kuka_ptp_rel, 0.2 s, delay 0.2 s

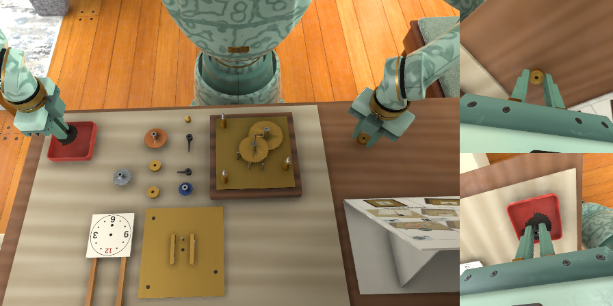R joints 123 81 -114 117 -122 101 94, 440 -409 72, 0 -1 -100, -100 0 0, 11. L joints 80 62 -70 120 -140 113 156, 461 280 39, 1 0 -100, 68 73 1, 26. Torso joints 189. Base. Camera 818 -17 706, -44 -2 -90, 2 100 -3

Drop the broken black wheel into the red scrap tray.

R: PTP_REL {A1 -0.68, A2 0.10, A3 -0.15, A4 -0.05, A5 -0.07, A6 -0.91, A7 0.33}
R: GRIP(0.0)
L: GRIP(0.0)
